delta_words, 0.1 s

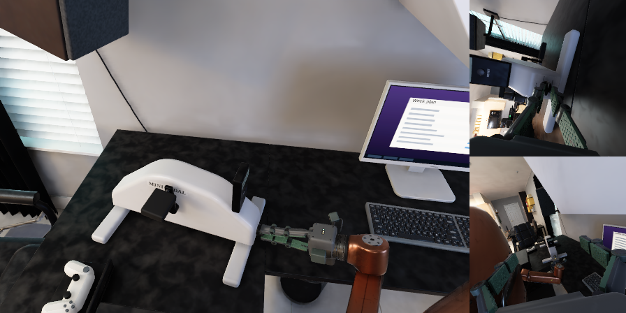R 653 270 269, -89 10 44, 44 -2 90, 138. L 123 734 512, -90 25 37, 23 97 -11, 17. Camera 799, 3 66 75, 100 -4 0

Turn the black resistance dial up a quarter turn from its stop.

R away 1 tipaway 0 L left 2 away 3 tipnear 1 cw 2 open 8
